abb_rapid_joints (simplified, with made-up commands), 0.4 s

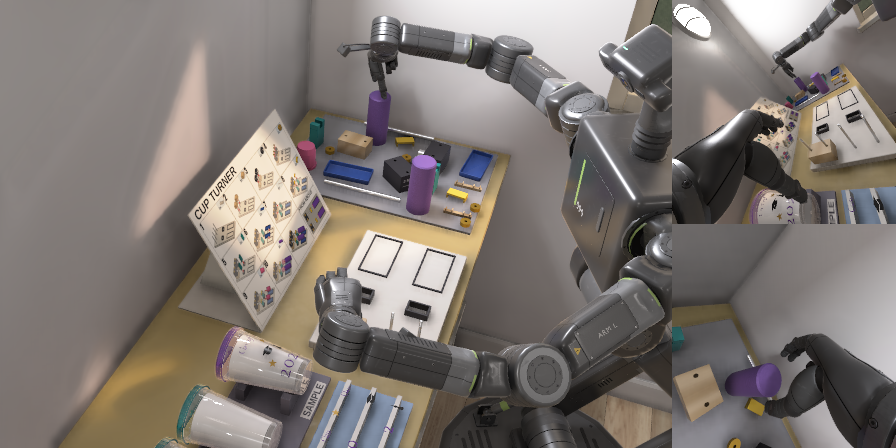R joints 68 79 -55 77 44 -102 73, 378 -690 979, -21 -1 -98, 4 -100 0, 74, tips 15 3 125, 23 91 125, 6 91 125, -10 40 67, -21 40 60. L joints 76 30 -42 49 116 -97 -77, 570 178 1025, -3 -45 -89, 11 89 -45, 96, tips 15 12 123, 21 -106 124, 4 -106 125, -13 -107 122, -28 -104 102. Torso joints 275. Base. Camera 740 1152 2029, -11 -77 -63, -99 10 6
T_ROB_R: MoveAbsJ [67.9,79.2,-55.3,77.2,44.0,-102.3,72.5], v10, fine, tool0;
T_ROB_R: g_MoveTo 73.6;
T_ROB_R: Set_thumb [15.1,2.7,124.6];
T_ROB_R: Set_index [23.4,91.1,125.4];
T_ROB_R: Set_middle [6.2,91.4,125.1];
T_ROB_R: Set_ring [-9.8,40.3,66.5];
T_ROB_R: Set_little [-21.4,39.6,59.7];
T_ROB_L: MoveAbsJ [75.6,29.9,-42.4,48.6,116.1,-96.7,-76.8], v10, fine, tool0;
T_ROB_L: g_MoveTo 96.0;
T_ROB_L: Set_thumb [15.1,12.0,123.1];
T_ROB_L: Set_index [21.1,-105.7,124.2];
T_ROB_L: Set_middle [4.0,-106.2,125.3];
T_ROB_L: Set_ring [-12.5,-106.9,121.5];
T_ROB_L: Set_little [-28.1,-104.4,102.2];
Set_torso [275.3];
Set_base [0.0,0.0,0.0];

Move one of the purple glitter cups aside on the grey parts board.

T_ROB_R: MoveAbsJ [66.3,79.6,-55.7,77.6,44.7,-100.9,73.9], v20, fine, tool0;
T_ROB_R: g_MoveTo 73.5;
T_ROB_R: Set_thumb [15.2,2.4,124.6];
T_ROB_R: Set_index [23.4,91.4,125.4];
T_ROB_R: Set_middle [6.2,91.6,125.1];
T_ROB_R: Set_ring [-9.9,40.6,65.8];
T_ROB_R: Set_little [-21.1,39.1,59.1];
Set_base [0.0,-0.1,0.0];
